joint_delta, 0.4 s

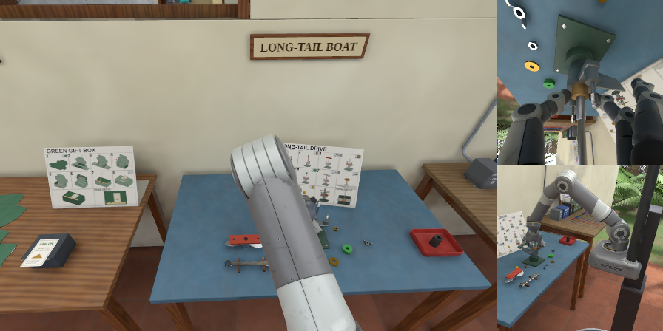R joints -25 50 -30 106 -35 25 11, 646 -136 126, 20 -53 -83, 96 28 6, 30, tips 0 -28 176, 30 98 175, 0 26 178, -30 95 176. Torso joints 806. Base. Camera 26 154 927, 78 -2 -63, -3 -100 0

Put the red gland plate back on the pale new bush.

R481456499506494552477527t500487500i500518488m500513499r500522487 B500500500
